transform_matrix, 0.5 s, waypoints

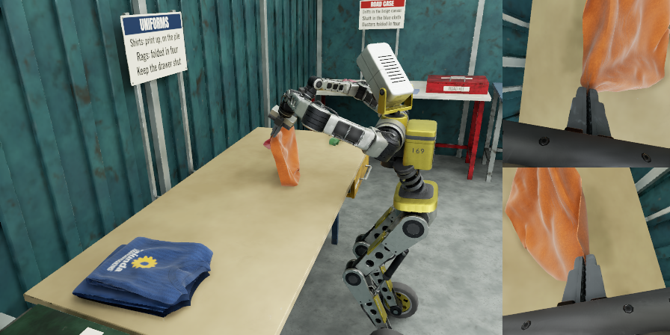R 537 -150 1088, 46 42 -78, 87 -6 48, 3. L 536 97 1082, 50 -18 -85, -86 0 -51, 3. Base. Camera -102 1711 1620, 40 -84 -37, -91 -41 -5
right matrix: -0.157 0.873 0.462 0.537 0.904 -0.062 0.423 -0.150 0.398 0.484 -0.779 1.088; gripper: 0.003
left matrix: -0.090 -0.861 0.501 0.536 -0.983 -0.005 -0.185 0.097 0.162 -0.509 -0.846 1.082; gripper: 0.003
base: 0.000 0.000 0.000

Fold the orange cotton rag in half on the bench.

right matrix: -0.269 0.786 0.557 0.550 0.904 0.006 0.428 -0.134 0.333 0.619 -0.712 1.149; gripper: 0.005
left matrix: -0.116 -0.793 0.599 0.548 -0.980 -0.007 -0.199 0.115 0.162 -0.610 -0.776 1.143
